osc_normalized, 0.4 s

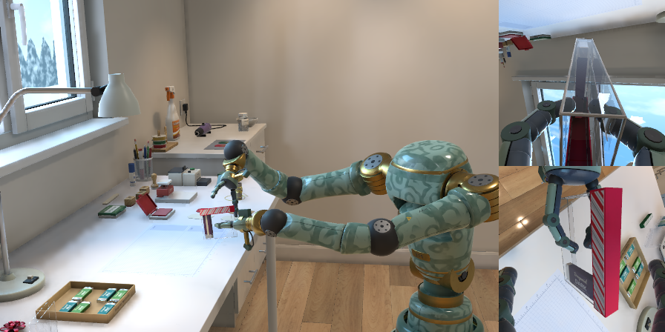R 505 -299 181, 55 50 -67, 73 9 67, 83, tips 0 -50 97, 0 49 97. L 538 -271 140, 33 -93 -19, 94 30 15, 8, tips 0 10 95, 0 -9 96. Camera 1321 1050 636, -54 -81 -22, -83 56 -3

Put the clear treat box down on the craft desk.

[0.029, 0.037, -0.015, 0.110, -0.065, 0.036, -1.00, 0.000, 0.000, 0.000, 0.000, 0.000, 0.000, -0.010, 0.003, 0.038, -0.227, 0.640, 0.092, 1.00, 0.000, 0.000, 0.000, 0.000, 0.000, 0.000]
